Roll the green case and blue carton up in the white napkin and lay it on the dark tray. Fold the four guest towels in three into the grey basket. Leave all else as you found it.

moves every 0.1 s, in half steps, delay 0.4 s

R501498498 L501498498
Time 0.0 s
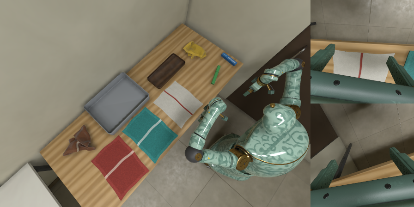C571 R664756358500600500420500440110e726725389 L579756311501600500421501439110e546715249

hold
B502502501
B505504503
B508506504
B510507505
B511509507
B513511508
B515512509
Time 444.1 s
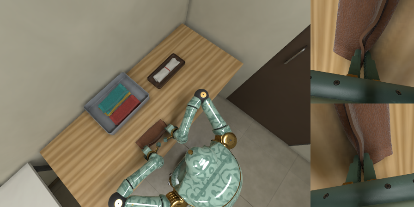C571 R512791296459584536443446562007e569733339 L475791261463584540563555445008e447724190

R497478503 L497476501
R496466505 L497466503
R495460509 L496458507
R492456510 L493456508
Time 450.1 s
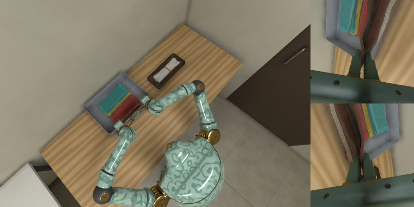C571 R471745332454579541446439558007e558715345 L435745295458579545560561448008e433705204

hold
hold
R486498512 L487498513
R469498530 L470498528
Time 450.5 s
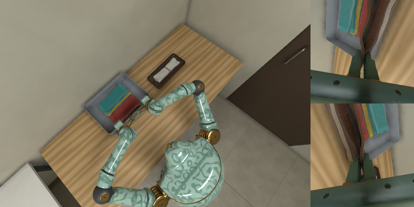C571 R471745332454579541446439558007e558715345 L435745295458579545560561448008e433705204

R452502545 L454502544
R443504553 L447502552
R443504553 L447504552
R448506550 L448508550
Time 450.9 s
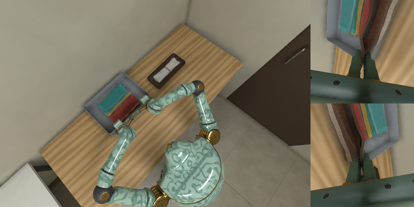C571 R469745334454579541446439558007e558715345 L433744297458579545560561448008e433705204

R450516549 L451516547
R453526548 L453526546
R457540541502500501500 L459538541500502500500
R467546531500500500500 L466546533
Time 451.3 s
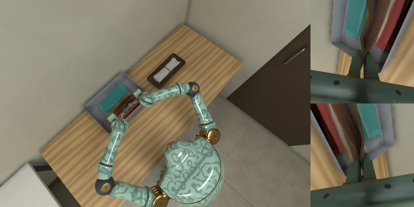C571 R458746345455579541446439559007e551717344 L422746307458579544560561448008e433708212

R476550522497500497500 L479548520497500497500
R487550513496500494500 L490548511496500494500
R496550505494500494500 L496548505494500494500
R501548498492500491500 L501548498490500491500
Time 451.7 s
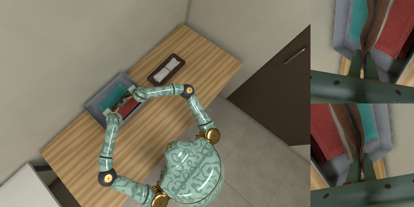C571 R448753355455580541446440559007e544722342 L412753317459580544560560447008e434714220

R509548490489500488500 L509546490489500488500
R518546485487500487500 L516546484487500487500
R521540480485500487500 L520542479485500487500
R521536480486500485500 L521538480486500485500
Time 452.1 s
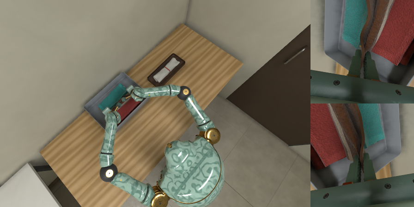C571 R445764357459583537444445561007e540728342 L410764319462583540562555445008e433720225

R521534480488500486500 L521536480488500486500
R521532480487500487500 L520532479487500487500
R521530480487500487500 L521530480487500487500
R521526482489500488500 L521526482489500490500
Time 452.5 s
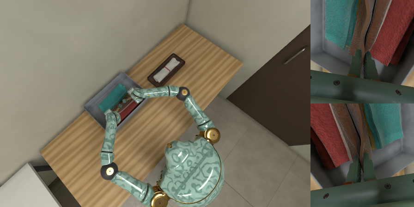C571 R448773354467590529439456566007e539731342 L413773316470590532567544440008e433724227

R516518484492500491500 L516520482492500491500
R512510489496500494500 L513512487496500494500
R508504494497500497500 L506504494497500497500
L503500497
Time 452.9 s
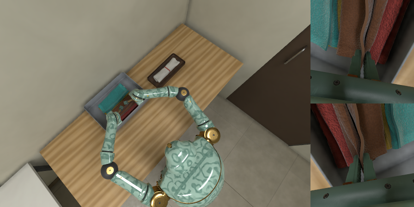C571 R452780350475595521435468569007e538733342 L417780312479595524570532437008e432726227

hold
hold
hold
R501500498
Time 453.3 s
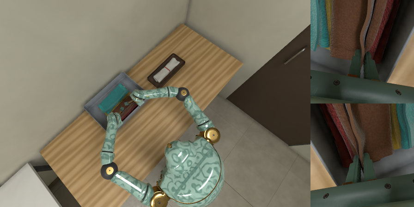C571 R454782348478596518434472570007e539734343 L419783310482596521571528436008e432727227

R501500498500500500505 L501500498500500500505
R503498497497500497500 L503498499497500497500
R503498497492500493506 L503498497492500493504
R503496497490500491500 L503496497490500491500
R503496497492500491509 L503496497490500491508
R503494497492500491500 L503494497492500491500
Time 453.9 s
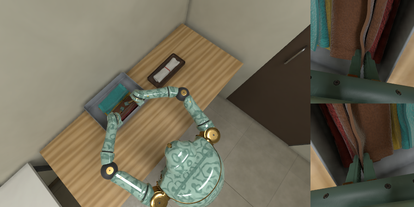C571 R454782348478596518434472570011e539734343 L419783310482596521571528436013e432727227

R505494497492500491508 L505492497492500491509
R505492497490500491500 L503490497492500491500
R506488496492500491508 L503490497490500491508
R506486496492500491500 L504486495490500491500
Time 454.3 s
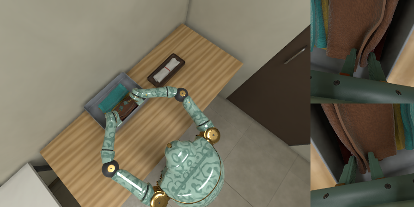C571 R455782348484598512433480571026e536734341 L419783310488598515573519434025e433727230

R504486493492500491500 L506484496492500493500
R504490495
L503496499
R502498501500500500500
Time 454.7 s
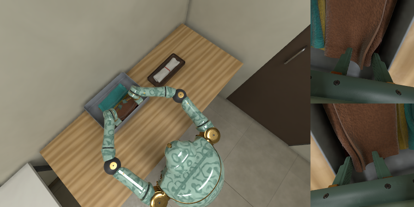C571 R456781347490599506432489572042e533732338 L420781309495599509574510433042e436726233

hold
hold
hold
R501492498 L500492500
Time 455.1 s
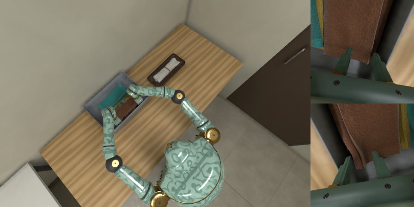C571 R456779346494600502431495572042e531731336 L420779309498600506574505433042e438726235

R501482498 L503482499
R503472499 L503470499
R502464501 L501462498
R502460501 L500458500
R501456498500500500503 L503456499500500500503
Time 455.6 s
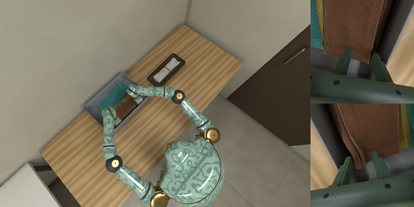C571 R456779346494600502431495572042e531731336 L420779309498600506574506433042e438726236

R503452497503500503500 L505450497502500501500
R506448494506500506508 L506446494505500504507
R512444489510500509500 L509444490511500510500
R513438485514500515515 L513442487516500516507
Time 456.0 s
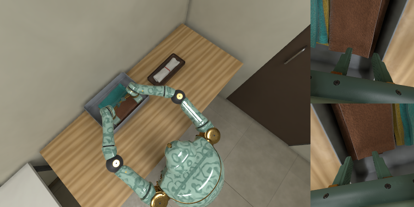C571 R456772347494600502431495572042e531727335 L420772309498600506574506433042e440722236

R516434482519500519500 L516436482518500521500
R521434480520500521503e548474520 L519434481520500521504
R518444483517500518500 L516444484517500518500
R513458487512500514500 L510460489513500513500
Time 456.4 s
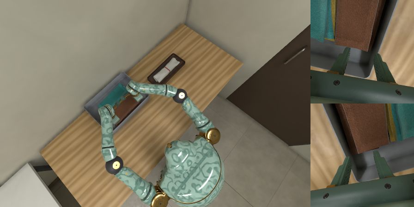C571 R457762345490599506432489572050e533721335 L422762308494599510573511433049e440716233

R506480494 L506480494506500506500
hold
R501498498500500500500
hold
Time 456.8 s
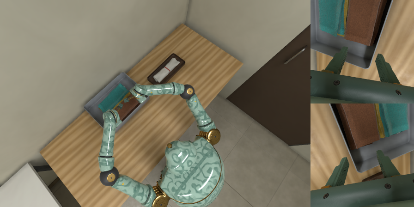C571 R461748342477595520435470569060e543715339 L425748305480595523570530436060e438708221

hold
R510496495503494497504 L506496489497506501504
R520494490504484493512 L513494481494516504511
R531488483505476491500 L518488470490524505500
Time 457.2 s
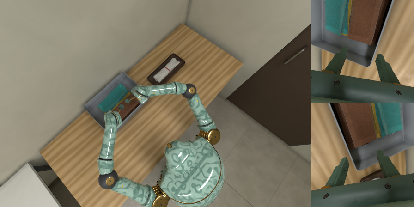C571 R462746341474594522436466569060e545714339 L426746304478594526570534437060e437707219

R538486479506470489506 L522486465488530504507
R538486479506466487500 L523486463485534506500
R537488478506466487506 L524488464485534506505
R537488478504466487500 L524488464486534504500
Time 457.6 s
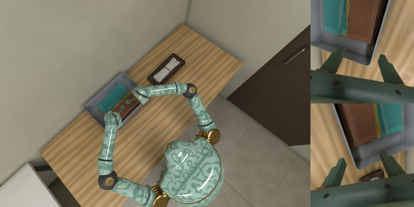C571 R463746340475594522431466564072e546713339 L427746302478594525566534433071e437706218

R537488478504466487505 L524490466488534504506
R533490475504464487500 L523490468489534503500
R531492475504466489505 L525492468489534503504
R529492476504466489500 L526492471489534503500
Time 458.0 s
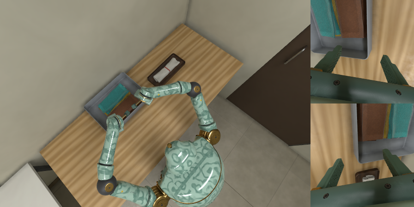C571 R471743336477595521416470545084e552710340 L431743295479595522546530416083e437703213

R527492475504466489503 L526492473489534503504
R528492473501466490500 L525492475489534501500
R525492475501466490504 L527494475489536501504e499498491
R525494476501464490500 L526494477489536501500e497502491
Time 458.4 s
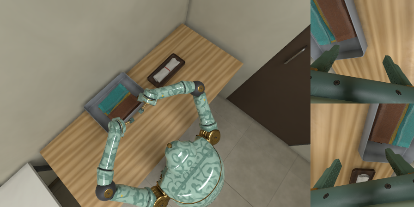C571 R478741331481596519405477521094e556707340 L436741288481596519523524405093e438700208

R525494476501464490504 L525494476489534501503e496504492
R525494475501464490500 L525494476489534501500e497502491
R525494476501466490500 L525494476489536501503e496502492
R525494476501466492500 L525496476489536501500e498500493
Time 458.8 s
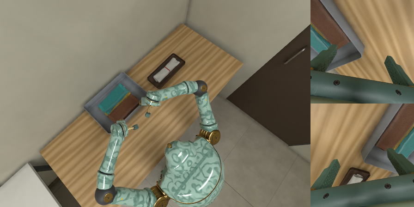C571 R484740326483597516401484496101e559705340 L442740283484597517497516401101e438699204

R522496478501466492505 L522498478490534499500e499500491
R522498478501464492500 L521496480492534499500e496504492
R521498480501466492500 L521496480492534499503e493508496
R518498483500472494500 L518498483494528500500e494508500
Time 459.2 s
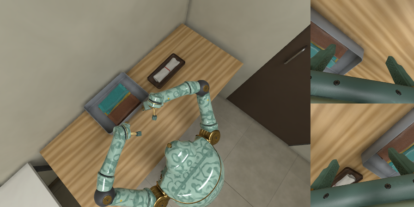C571 R488739321486598514405491470105e561703339 L447739278486598514471509405107e437699203

R512498489499480496500 L513500487496520499500e497502497
R506498494 L506500494498510499500e500500500
L503498497498502499500
hold
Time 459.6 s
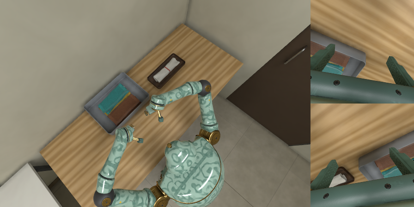C571 R493739316489599511416496446110e563702339 L451738274489599511448504415110e436700201

hold
hold
hold
hold
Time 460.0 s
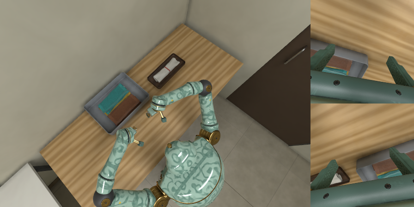C571 R494738315490599510421498439110e564702339 L453739272490599510440502420110e436701201

hold
hold
hold
hold
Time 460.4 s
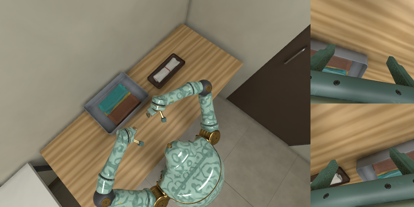C571 R494738315490599510421498439110e564702339 L453738272490599510440502420110e436701201

hold
hold
hold
hold
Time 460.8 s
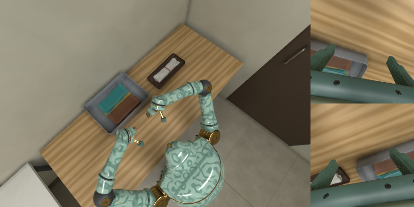C571 R494738315490599510421498439110e564702339 L453739272490599510441502420110e436701201

done
